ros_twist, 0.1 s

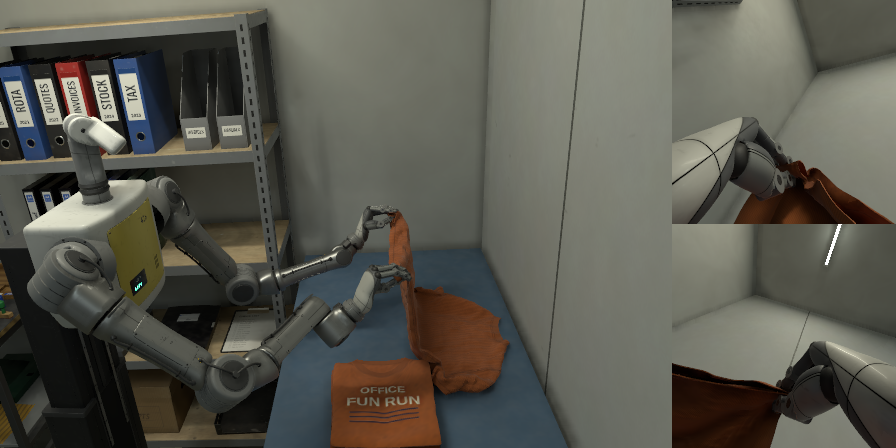R 755 156 370, 90 43 -3, 3 1 100, 0, tips 17 41 135, 25 54 136, 6 53 136, -11 52 132. L 730 576 370, 98 1 17, 13 -71 -70, 0, tips 17 -42 134, 27 -54 136, 7 -52 135, -11 -52 132. Base. Camera 767 -1128 1077, -13 91 -40, 99 11 -7

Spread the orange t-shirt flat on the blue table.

right_twist: {linear: {x: -0.041, y: -0.002, z: -0.042}, angular: {x: -0.08, y: 0.07, z: 0.00}}
right_gripper: {position: 0.000}
right_thumb: {thumb_x: 0.000, thumb_y: 0.000, thumb_z: 0.000}
right_index: {index_x: 0.000, index_y: 0.000, index_z: 0.000}
right_middle: {middle_x: 0.000, middle_y: 0.000, middle_z: 0.000}
right_ring: {ring_x: 0.000, ring_y: 0.000, ring_z: 0.000}
left_twist: {linear: {x: -0.041, y: -0.002, z: -0.043}, angular: {x: -0.01, y: 0.13, z: 0.00}}
left_gripper: {position: 0.000}
left_thumb: {thumb_x: 0.000, thumb_y: 0.000, thumb_z: 0.000}
left_index: {index_x: 0.000, index_y: 0.000, index_z: 0.000}
left_middle: {middle_x: 0.000, middle_y: 0.000, middle_z: 0.000}
left_ring: {ring_x: 0.000, ring_y: 0.000, ring_z: 0.000}
cmd_vel: {linear: {x: 0.000, y: 0.000}, angular: {z: 0.00}}
